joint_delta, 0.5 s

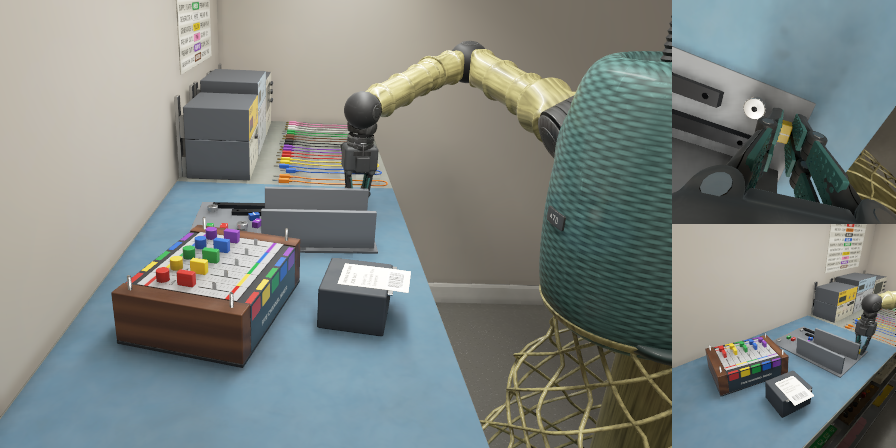R joints 150 80 24 133 -87 -79 135, 500 -408 27, 0 1 -100, -100 -5 0, 14. Torso joints 571. Base. Camera 708 902 511, -11 -92 -38, -99 10 4

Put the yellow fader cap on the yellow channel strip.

R513487535498539470500486 T502 B500500500
